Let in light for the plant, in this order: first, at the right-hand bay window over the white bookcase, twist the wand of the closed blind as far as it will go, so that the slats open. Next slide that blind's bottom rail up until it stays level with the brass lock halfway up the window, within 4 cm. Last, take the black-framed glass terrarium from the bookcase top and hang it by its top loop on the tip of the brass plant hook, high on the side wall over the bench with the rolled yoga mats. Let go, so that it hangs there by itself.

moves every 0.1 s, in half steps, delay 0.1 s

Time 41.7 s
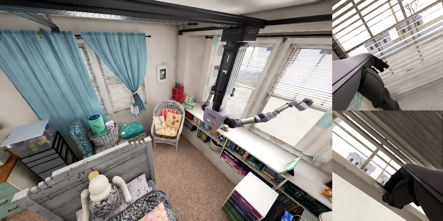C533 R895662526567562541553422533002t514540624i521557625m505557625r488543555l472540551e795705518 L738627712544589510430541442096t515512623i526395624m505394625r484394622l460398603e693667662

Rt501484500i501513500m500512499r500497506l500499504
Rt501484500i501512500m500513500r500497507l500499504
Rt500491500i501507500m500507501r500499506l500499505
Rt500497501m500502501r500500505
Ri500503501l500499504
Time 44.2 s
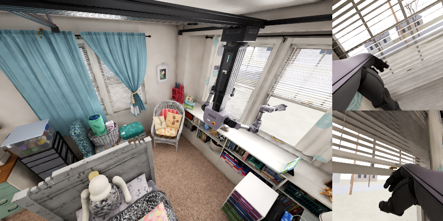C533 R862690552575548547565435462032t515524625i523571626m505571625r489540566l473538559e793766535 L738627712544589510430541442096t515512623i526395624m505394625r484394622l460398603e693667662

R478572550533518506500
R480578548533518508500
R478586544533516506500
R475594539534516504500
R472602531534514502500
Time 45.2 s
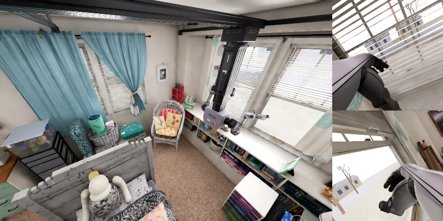C533 R847737569585519549553479418032t515524625i523571626m505571625r489540566l473538559e750806556 L738627712544589510430541442096t515512623i526395624m505394625r484394622l460398603e693667662

R451584490533500494500
R453572488529498494500
R461554489523498495500
R473536491517498496500
R488516497
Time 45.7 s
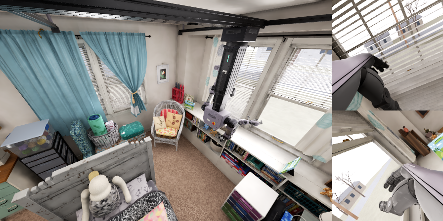C533 R836755566585501552552498415032t515524625i523571626m505571625r489540566l473538559e728815548 L738627712544589510430541442096t515512623i526395624m505394625r484394622l460398603e693667662

hold
hold
hold
Rt500503500i500497500m500505500r500496501l501497501
Ri499493500m500512501r500500506l500500505
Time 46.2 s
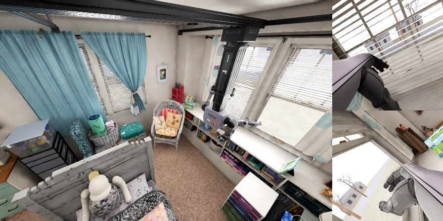C533 R835756566585500553553500415032t515524625i523570626m505571625r489539566l473537560e727815548 L738627712544589510430541442096t515512623i526395624m505394625r484394622l460398603e693667662

Rm500515503r500502508l500501507
Rm500515502r500502508l500501507
Rm500516501r500503508l500502507
Rm500516500r500501507l500501506
Rm500516499r500501506l500501505
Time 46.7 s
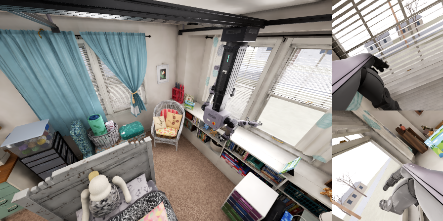C533 R835756566585500553553499415039t515526625i522564626m505596628r489541578l473538570e727815548 L738627712544589510430541442096t515512623i526395624m505394625r484394622l460398603e693667662

Rm500516498r500500505l500500504
Rm500516497r500499504l500499504
Rm500516496r500499504l500499503
Rm500516495r500499504l500499503
Rm500515493r500500504l500500504
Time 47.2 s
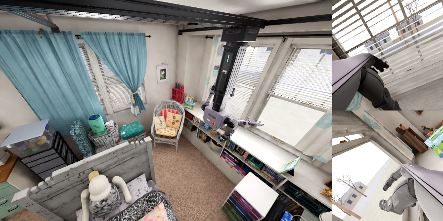C533 R835756566585500553553499415051t515526625i522564626m505621623r489540586l473538576e727815548 L738627712544589510430541442096t515512623i526395624m505394625r484394622l460398603e693667662

Rm500514493r500500505l500500504
Rm500510495r500500505l500500504 B498503501
Rr500500504l500500504 B495509503
Rm500502499r500500504l500500504 B490516505
Rr500500504l500500504 B486523507
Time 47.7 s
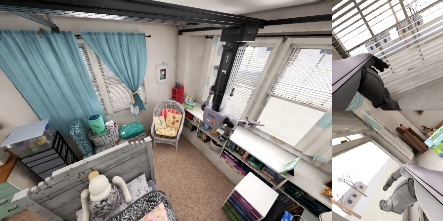C533 R832756569584500554554499416059t515526625i522564626m505636616r489540593l473538583e724815550 L733627714544589510430541441096t515512623i526395624m505394625r484394622l460398603e689667663

Rr500500504l500501504 B483530509
Rr500501504l500501504 B480536511
Rr500501504l500501504 B476541513
Rr500501504l500501504 B473546515
Rr500501504l500501504 B470551516
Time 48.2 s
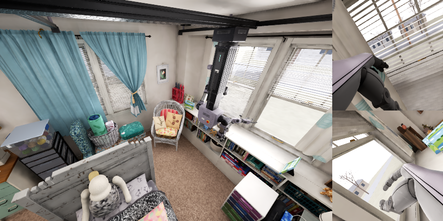C533 R811756586582500557557499418059t515526625i522564626m505636616r489541600l473539590e704815562 L707627727543589512433541438096t515512623i526395624m505394625r484394622l460398603e665667674

Rr500501504l500502504 B468555517
Rr500501504l500502504 B466557518
Rr500502504l500502504 B465559519
Rr500502504l500502503 B464562519
Rr500502504l500502503 B463563520
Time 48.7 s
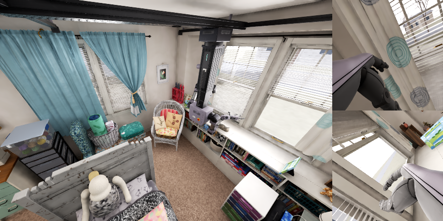C533 R778756611578500562562500422059t515526625i522564626m505636616r489543606l473542596e673815580 L665627745542589515437541434096t515512623i526395624m505394625r484394622l460398603e626667689

Rr500502504l500502503 B462563520
Rr500502504l500502503 B462564520
Rr500502504l500502503 B463563520
Rr500502504l500502503 B464561519
Rr500502504l499503503 B467556518
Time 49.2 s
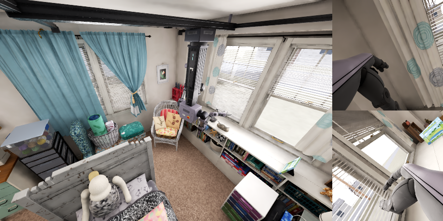C533 R740756635573500568568500427059t515527625i522564626m505636616r489547613l472545601e638815597 L617627761541589518442541430096t515512623i526395624m505394625r484394622l460398603e583667702

Rr500503504l499503503 B468554517
Rr500503504l499503503 B470551516
Rr500504504l499503503 B473546514
R502498498r500504503l499503502 B476541513
Rr500504503l499503502 B480535511
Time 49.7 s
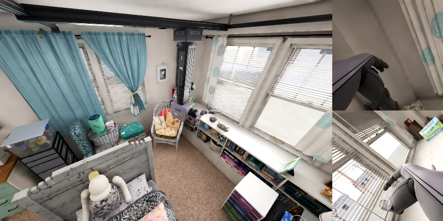C533 R709756652569500572572500431059t515527625i522564626m505636616r489552619l471550606e609815609 L580627771540589520446541426096t515512623i526395624m505394625r484394622l460398603e549667710

Rl499503502 B484528509
Rl499503502 B487522507
Rl499503502 B490517505
Rl499503502 B495510503
hold
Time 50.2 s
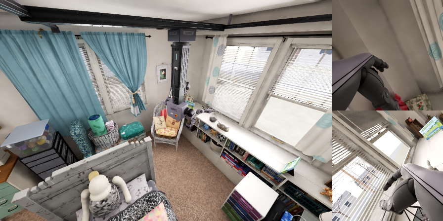C533 R696756659568500574574500432059t515527625i522564626m505636616r489555621l470555609e597815613 L564627774539589521448541425096t515512623i526395624m505394625r484394622l460398603e534667713

hold
hold
hold
hold
hold
R518500520
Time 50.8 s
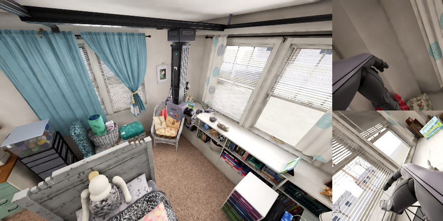C533 R697756659568500574574499432059t515527625i522564626m505636616r489555621l470556610e597815613 L564627774539589521448541425096t515512623i526395624m505394625r484394622l460398603e534667713

R535500543
R547500556
R549500559500502500500
R549500557
R548500552
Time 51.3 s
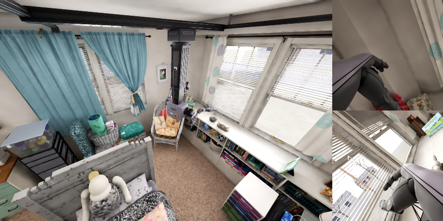C533 R707756671568500573573499432059t515527625i522564626m505636616r489555621l470556610e608811620 L564627774539589521448541425096t515512623i526395624m505394625r484394622l460398603e534667713

R541500545
R535500539
R529500530
R522500521
R509500511
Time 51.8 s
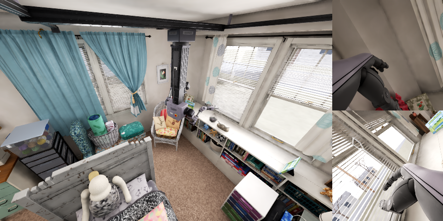C533 R716756681568500573573499432059t515527625i522564626m505636616r489555621l470556610e616807625 L564627774539589521448541425096t515512623i526395624m505394625r484394622l460398603e534667713

R501502504
hold
hold
Rm500492504
Rm500485508
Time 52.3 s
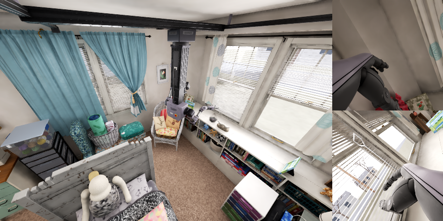C533 R717756682568500573573499432058t515527625i522564626m505635617r489555621l470556610e616807625 L564627774539589521448541425096t515512623i526395624m505394625r484394622l460398603e534667713

Rm500485508
Rm500485506
Rm500484505
Rm500484505
Rm500484503
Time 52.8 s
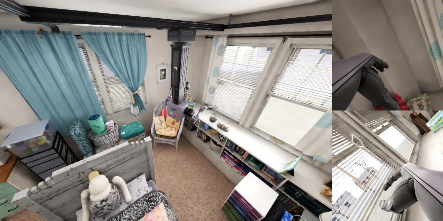C533 R717756682568500573573499432045t515527625i522564626m505609627r489555621l470556610e616807625 L564627774539589521448541425096t515512623i526395624m505394625r484394622l460398603e534667713

Rm500484502
Rm500484501
Rm500484500
Rm500484499
Rm500484498
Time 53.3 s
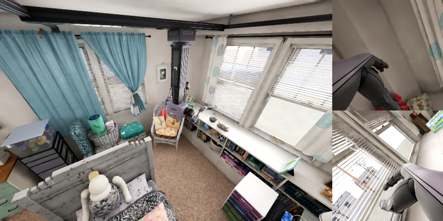C533 R717756682568500573573499432033t515527625i522563625m505586629r489555621l470556610e616807625 L564627774539589521448541425096t515512623i526395624m505394625r484394622l460398603e534667713

Rm500485498
Ri500503500m500485497
R500500502i501506500m500485496
Ri501509501m500485496r500501501
Rm500486495
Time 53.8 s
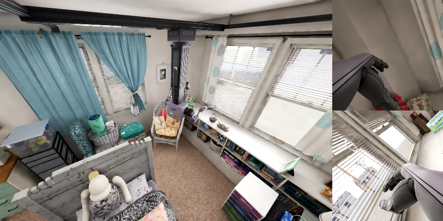C533 R717756682568500573573499432025t515527625i522559624m505574625r489555621l470556610e616807625 L564627774539589521448541425096t515512623i526395624m505394625r484394622l460398603e534667713

R502500502i501512502m500486495r500501501
Ri501513503m500486495
Ri501513502m500487494
Ri501513502m500487494r500500499
Ri501510501m500487494
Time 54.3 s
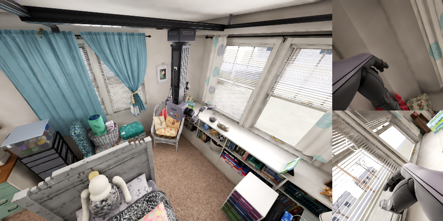C533 R717756682568500573573499432024t515527625i522563626m505567620r489555622l470556610e616807625 L564627774539589521448541425096t515512623i526395624m505394625r484394622l460398603e534667713

Ri501509501m500488494r500500498
Ri501507500m500488494r500502499
Ri501507499m500488493r500504501
Ri501507499m500489493r499507503
Ri501508500m500489493r499508504
Ri501512502m500489493r499508504
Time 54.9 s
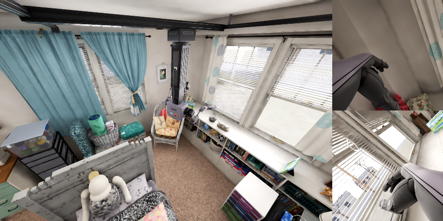C533 R717756682568500573573499432020t515527625i522560623m505563613r489555621l470556610e616807625 L564627774539589521448541425096t515512623i526395624m505394625r484394622l460398603e534667713

Ri501514503m500490493
Ri501514503m500490493r500504502
Ri501514503m500490493r500500499
Ri501514502m500491493r500498497
Rm500491493
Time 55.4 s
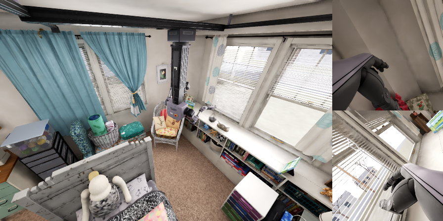C533 R717756682568500573573499432022t515527625i522566626m505561607r488557623l470556610e616807625 L564627774539589521448541425096t515512623i526395624m505394625r484394622l460398603e534667713

R500494500i501508500m500491493
R500488500i501505499m500492492r500502501
R500480500m500492492r500503501
R500476500m500492493
R500472500m500493492
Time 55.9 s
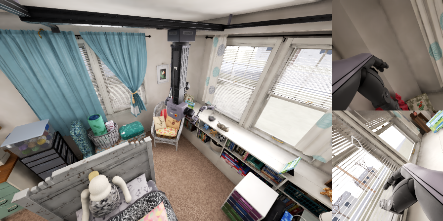C533 R717754682568500573573500432021t515527625i522566625m505559599r489552620l470556610e617806627 L564627774539589521448541425096t515512623i526395624m505394625r484394622l460398603e534667713

R500470500
R502468500i501507500m500493493
R502470500m500494493
R500480500m500494492
R500490500r500504501
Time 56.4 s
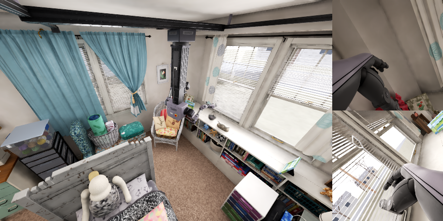C533 R717747682568500573573500432020t515527625i522564625m505559594r489552620l470556610e619803630 L564627774539589521448541425096t515512623i526395624m505394625r484394622l460398603e534667713

Rm500494493
Rm500495493
Rm500495493
R500488500m500495493
R500472500i501508501m500495493
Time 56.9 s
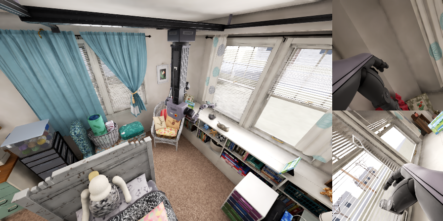C533 R717746682568500573573500432021t515527625i522565625m505559588r489552620l470556610e619803630 L564627774539589521448541425096t515512623i526395624m505394625r484394622l460398603e534667713

R502456502m500495493
R502446502m500496493
R500436500i501508501m500496493
R498426498m500496493
R495418493m500496493
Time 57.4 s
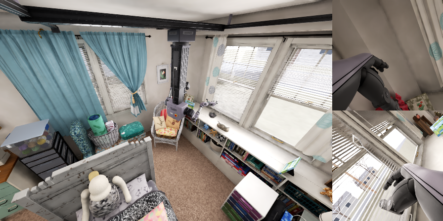C533 R717731682568500573573500432022t515527625i522566625m505561583r489552620l470556610e624796637 L564627774539589521448541425096t515512623i526395624m505394625r484394622l460398603e534667713

R491410489500502502500m500496494
R486404482
R483402476498504500500r500503501
R478402469
R478406469498504500500
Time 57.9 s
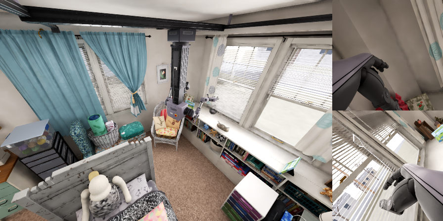C533 R713707677570500572572500430022t515527625i522566625m505561581r489552620l470556610e630782647 L564627774539589521448541425096t515512623i526395624m505394625r484394622l460398603e534667713

R476404469500504500500
R476404469500506500500
R474404467
R476406467498504500500
R478406467498504500500
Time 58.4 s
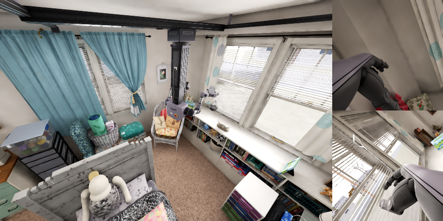C533 R706680667573499568568500427022t515527625i522566625m505561581r489551620l470556610e636762655 L564627774539589521448541425096t515512623i526395624m505394625r484394622l460398603e534667713

R476404469498504500500
R476402469498504500500
R476406469498504500500
R478404469500504500500
R477404471500504500500
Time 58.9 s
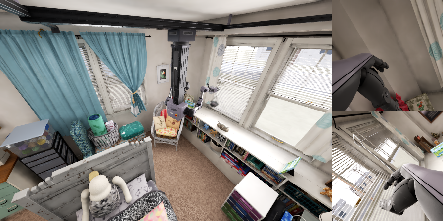C533 R700657660575500566566500425022t515527625i522566625m505561581r489551620l470556610e641738659 L564627774539589521448541425096t515512623i526395624m505394625r484394622l460398603e534667713

R479404471
R479404471498502500500
R481406473
R481408475
R483414478
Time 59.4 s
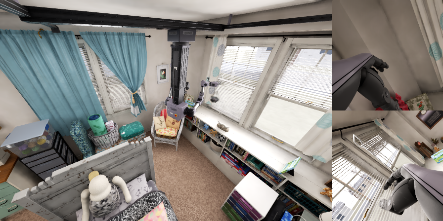C533 R695633652576500565565500424022t515527625i522566625m505561581r489551620l470556610e641713656 L564627774539589521448541425096t515512623i526395624m505394625r484394622l460398603e534667713

R484424480500502500500
R486432480
R488442482
R490454487
R491460489i501508500
